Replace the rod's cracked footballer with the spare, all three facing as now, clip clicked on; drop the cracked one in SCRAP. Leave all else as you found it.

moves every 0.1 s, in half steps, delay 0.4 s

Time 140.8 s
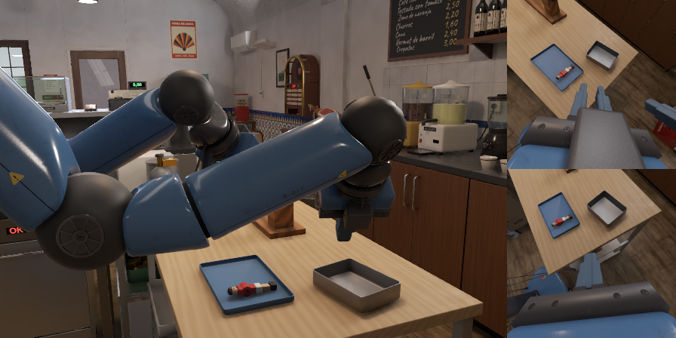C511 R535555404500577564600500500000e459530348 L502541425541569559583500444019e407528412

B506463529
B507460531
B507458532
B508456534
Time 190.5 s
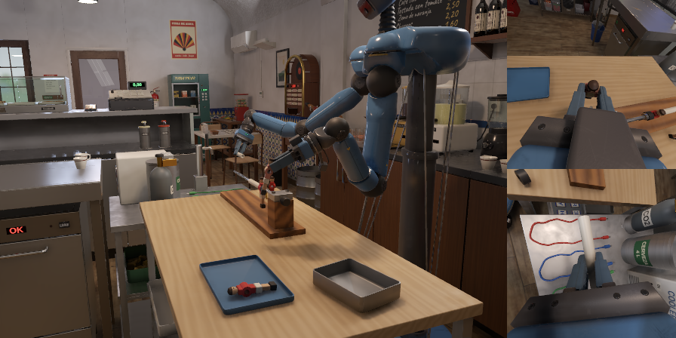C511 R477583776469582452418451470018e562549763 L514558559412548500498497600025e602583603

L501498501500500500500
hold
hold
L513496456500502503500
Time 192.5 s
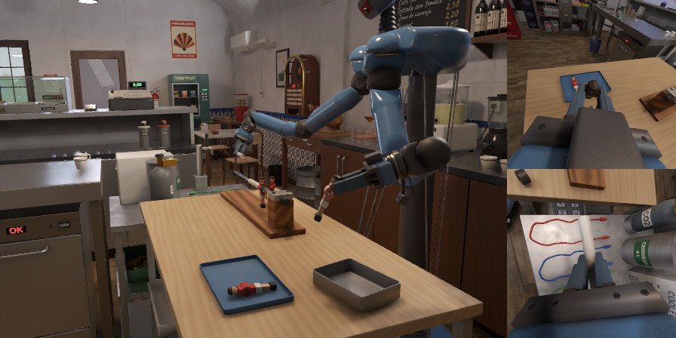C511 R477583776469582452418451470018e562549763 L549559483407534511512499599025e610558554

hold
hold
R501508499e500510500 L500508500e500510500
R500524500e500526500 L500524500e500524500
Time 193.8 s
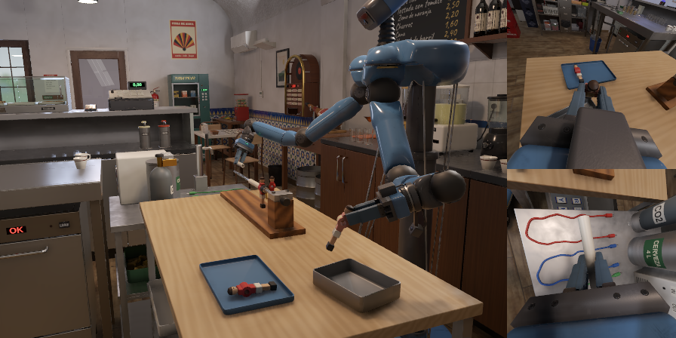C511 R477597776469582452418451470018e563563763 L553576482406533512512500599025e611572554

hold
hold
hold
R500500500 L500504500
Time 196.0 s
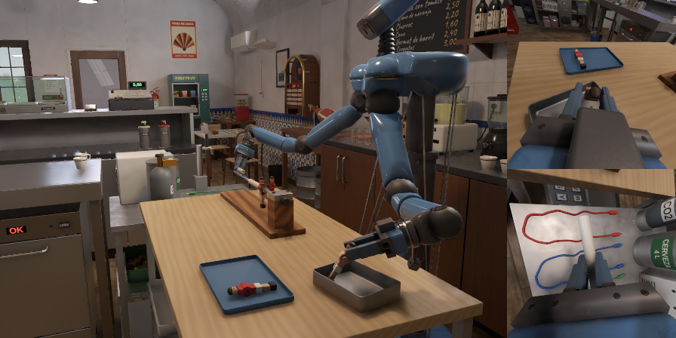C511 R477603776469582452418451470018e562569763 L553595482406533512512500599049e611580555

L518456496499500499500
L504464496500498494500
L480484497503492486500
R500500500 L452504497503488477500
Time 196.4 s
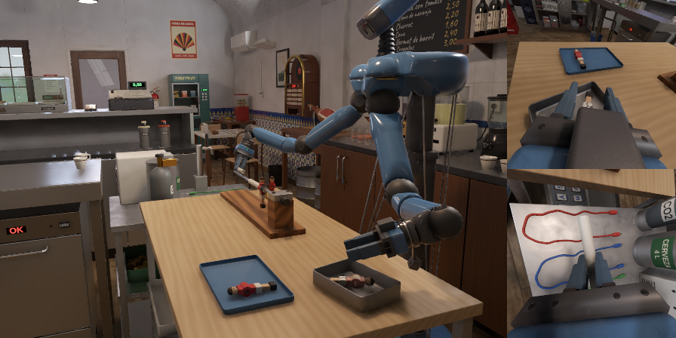C511 R477603776469582452418451470018e562569763 L554593482406533512512500599050e612579555

L431518498504484470500
L421522499504482468500
L419524498503480469500
L419524498503480469500
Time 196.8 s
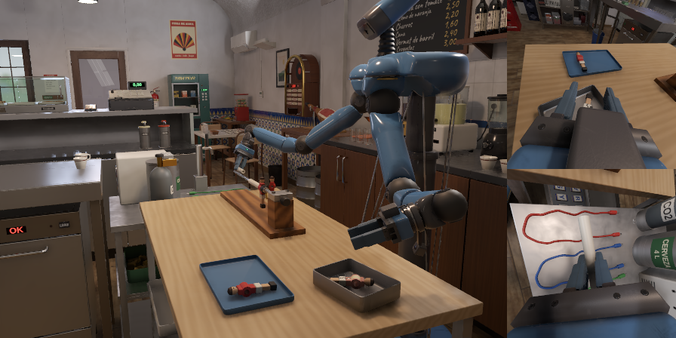C511 R477603776469582452418451470018e562569763 L553587481409541508508498600050e609579555

L421524499503480469500
L422524498502478470500
L421522497502478470500
L424520499502478470500
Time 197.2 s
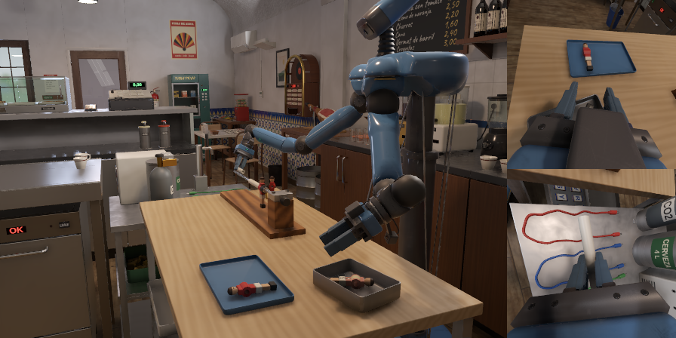C511 R477603776469582452418452470018e562569763 L535593481421561498493495600050e598579557

L435518500500482475500
L452514500499486482500
L473506498499490490500
L490500499
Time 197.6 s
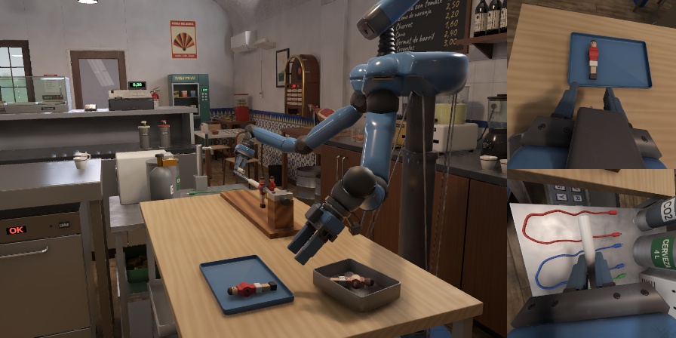C511 R477603776469582452418451470018e562569763 L517598480439578488476496597050e584575557

hold
L501500501500500500500
hold
L500500500
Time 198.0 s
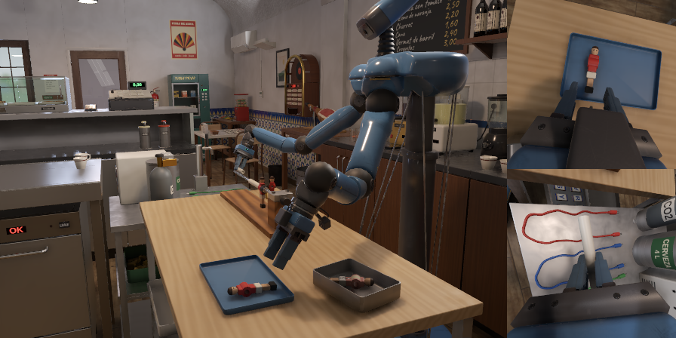C511 R477603776469582452418452470018e562569763 L508600480450585482466500594050e577571557

hold
hold
hold
L487522493
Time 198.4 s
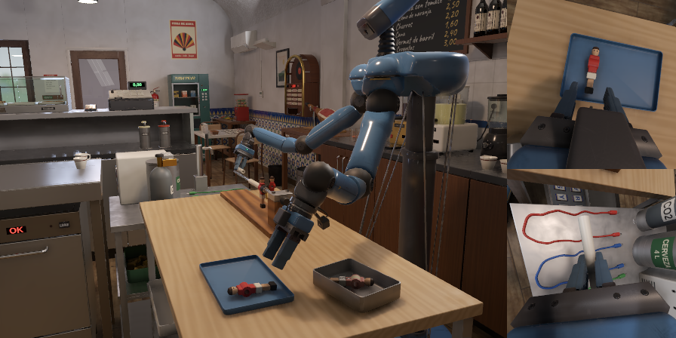C511 R477603776469582452418451470018e562569763 L508600480450585482466500594050e577571557

L472542488
L469548488
L472546488500500500500
L476542490
L480532494
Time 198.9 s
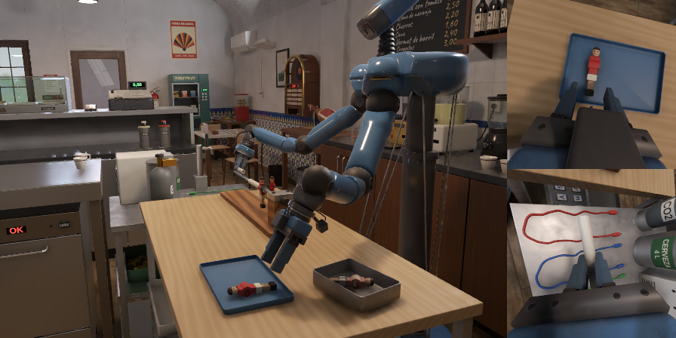C511 R477603776469582452418451470018e562569763 L505605479450585482466500594050e576569556

L489516497
hold
hold
L503500500
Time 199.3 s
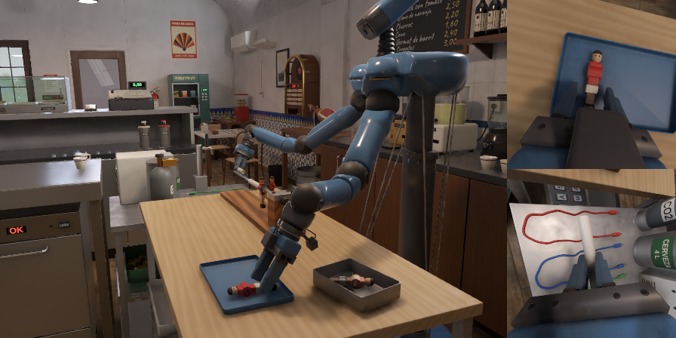C511 R477603776469582452418451470018e562569763 L500615477450585482466500594050e572564554

hold
hold
L500500500500500500460
L500500500500500500460
L500498500500500500460
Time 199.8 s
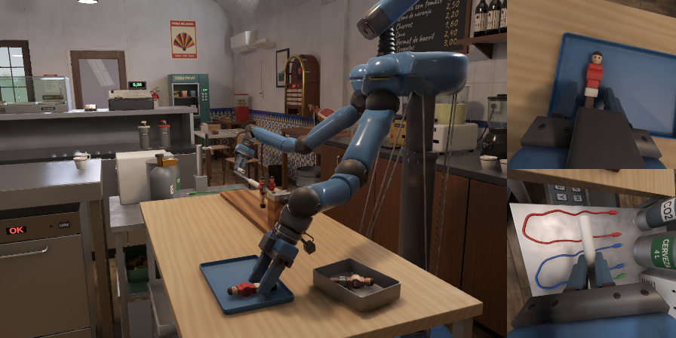C511 R477603776469582452418451470018e562569763 L499615477450585482466500594050e572564554

hold
hold
L500500500500500500460
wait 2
L500490500
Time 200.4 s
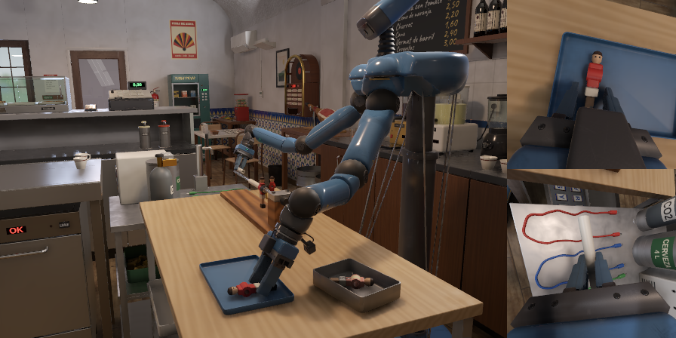C511 R477603776469582452418451470018e562569763 L499615477450585482466500594032e572564554

L500476500
L500466500
L500466500
L500474500
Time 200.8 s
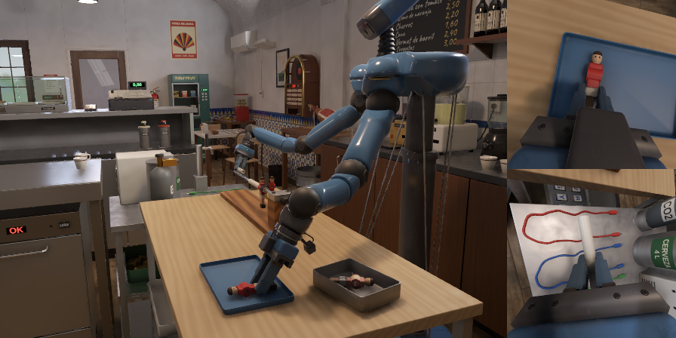C511 R477603776469582452418451470018e562569763 L499615477450585482466500594023e572564554

hold
hold
hold
R500494500 L501494499
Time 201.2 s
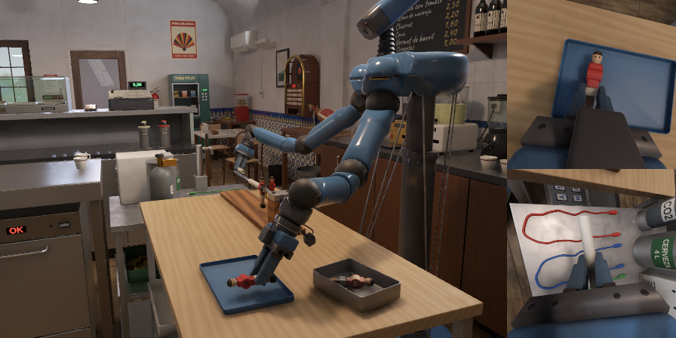C511 R477603776469582452418451470018e562569763 L499608477450585482466500594023e572563554

R500482500e500484500 L503482500e500484500
R500468500e500466500 L501466501e500466500
R503454500e500458500 L500454500e500456500
R503448500e499458501 L501448501e499456499
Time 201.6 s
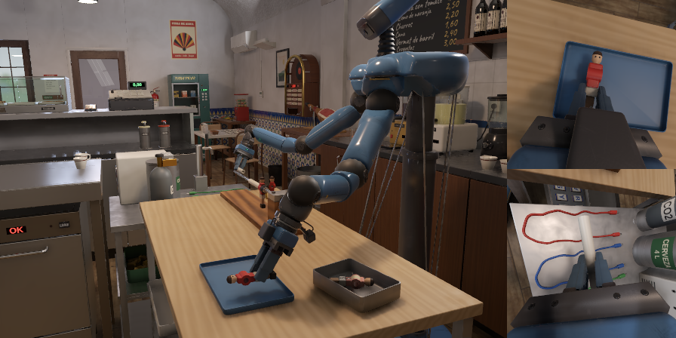C511 R477603776469582452418452470018e562569763 L499608477450585482466500594023e572563554

R501452501e499458501 L501452501e500458500
R500456500e500458500 L500458500e500458500
R500458500e500458500 L500458500e499458499
R500464500e500460500 L500462500e500458500
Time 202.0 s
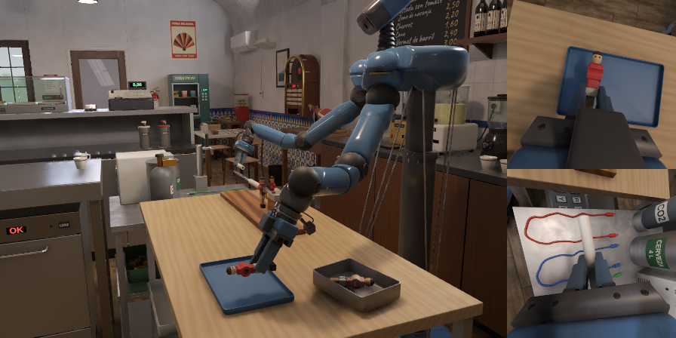C511 R477594776469582452418451470018e562560763 L499600477450585482466500594023e572555554

R500476500e501466499 L501476499e500464500
hold
hold
R500500500
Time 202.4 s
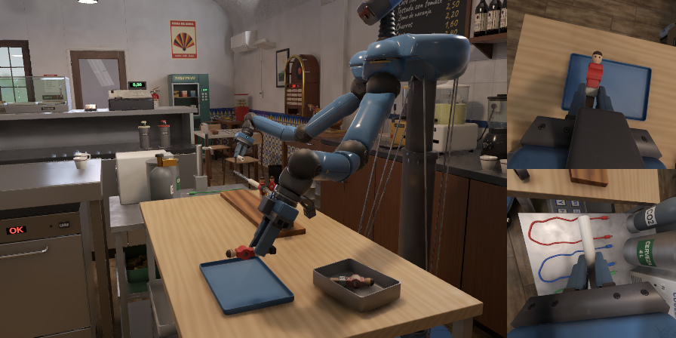C511 R477585776469582452418451470018e562551763 L499590477450585482466500594023e572545554

hold
hold
L498494530
L495490564
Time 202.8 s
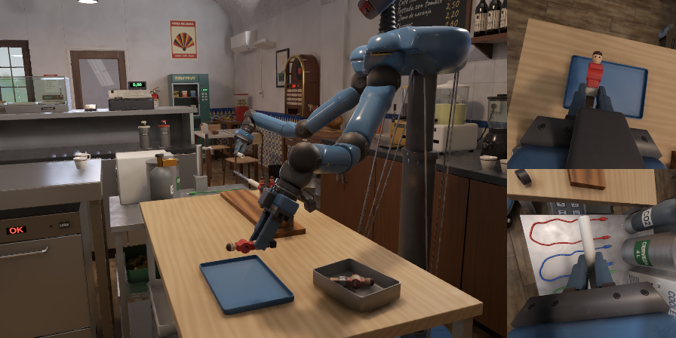C511 R477583776469582452418451470018e562549763 L499588476450585482466500594023e572543554

L494490590499500501500
L491486605499500504500
L489488609
L491488607500502503500
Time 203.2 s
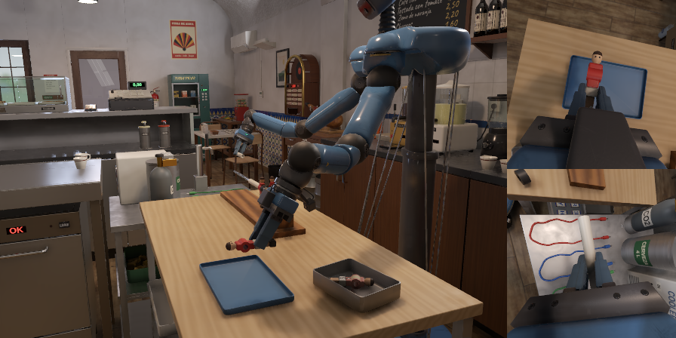C511 R477583776469582452418451470018e562549763 L499587481450585482466500594023e573550559

L491488607
L492488609500500503500
L491488610500500503500
L489486609500500503500
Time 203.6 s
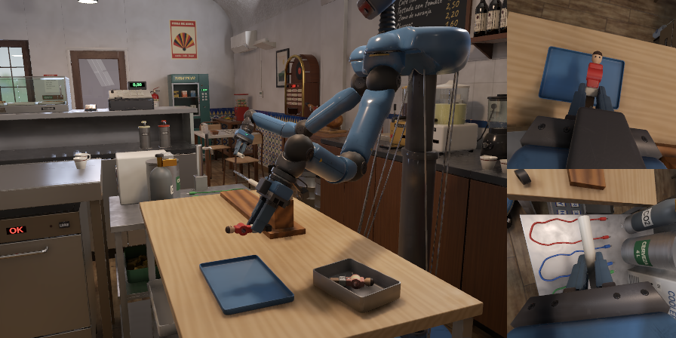C511 R477583776469582452418452470018e562549763 L497584503448583481466501594023e576564574

L489486609500500503500
L492488609
L491488607500502503500
L491488607
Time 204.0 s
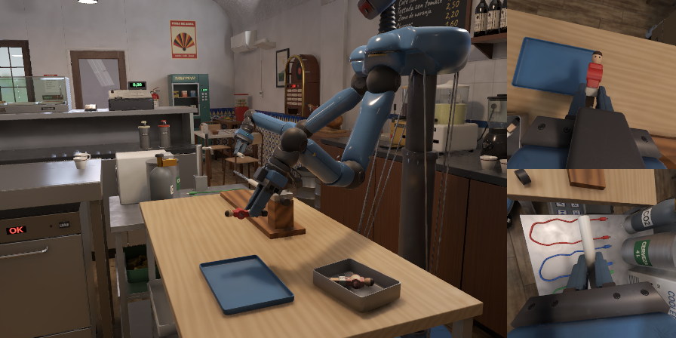C511 R477583776469582452418451470018e562549763 L495582527447582480466501594023e579572588

L491488607500500503500
L491486607500500503500
L491486607500500503500
L492488606500500503500
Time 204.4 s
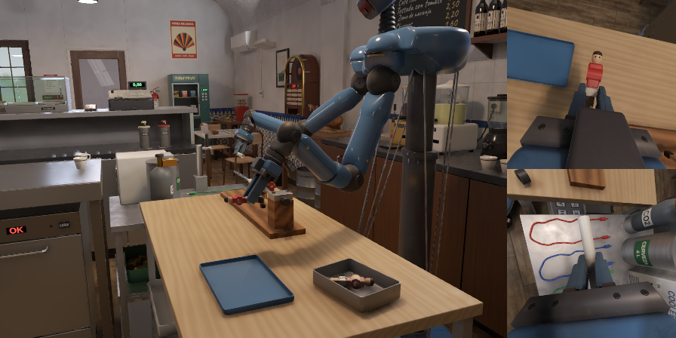C511 R477583776469582452418451470018e562549763 L493579551445581480466500594023e582577599

L492488606499500504500
L492486606
L489486606500502503500
L489486606500502503500
